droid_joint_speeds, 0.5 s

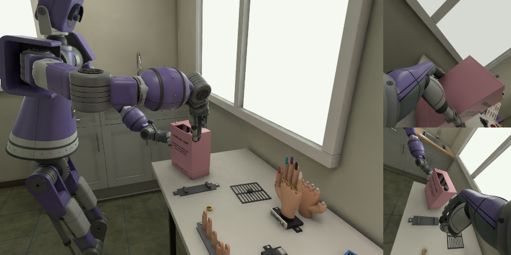R joints 92 56 -85 82 114 -62 -55, 505 -233 274, 1 0 -100, 31 95 0, 18, tips 15 28 124, 24 62 125, 6 60 126, -10 43 56. L joints 38 41 -72 74 56 32 82, 493 107 113, 32 -94 -9, -95 -32 0, 96, tips 15 15 122, 21 -103 125, 4 -98 126, -13 -98 123. Torso joints 525. Base. Camera 348 -1075 607, 16 93 -33, 99 -16 0

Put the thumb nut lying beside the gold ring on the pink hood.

[0.07, -0.54, -0.01, 0.00, 0.02, -0.15, -0.09, 0.96, 0.000, 0.000, 0.000, 0.000, 0.000, 0.000, 0.000, 0.000, 0.000, 0.000, 0.000, 0.000, 0.00, 0.00, 0.00, 0.01, 0.00, 0.00, -0.01, 0.11, 0.000, 0.000, 0.000, 0.000, 0.000, 0.000, 0.000, 0.000, 0.000, 0.000, 0.000, 0.000, -0.001, 0.000, 0.000, 0.000]
